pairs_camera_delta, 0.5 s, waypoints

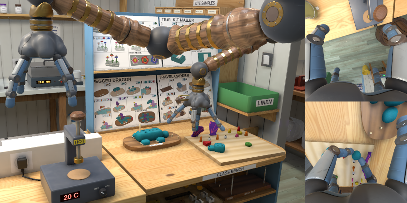R 212 125 1625, -3 97 25, 32 -23 92, 27, tips 0 -24 179, 136 0 165, 0 23 179, -134 0 167. L -308 -21 937, -4 97 25, 54 -20 82, 195, tips 0 110 179, 110 0 179, 0 -110 179, -110 0 179. Base. Camera 1490, 4 -97 -26

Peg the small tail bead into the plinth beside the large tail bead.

R: position x=-97 y=+4 z=+41 rotation rx=-0.1 ry=+6.6 rz=+2.1 grip=-4 thumb thumb_x=+0 thumb_y=+2 thumb_z=+0 index index_x=+1 index_y=+0 index_z=+0 middle middle_x=+0 middle_y=-3 middle_z=-1 ring ring_x=-5 ring_y=+0 ring_z=-5 | L: position x=+0 y=+0 z=+0 | base forward=+0 left=+0 turn_left=+0.0
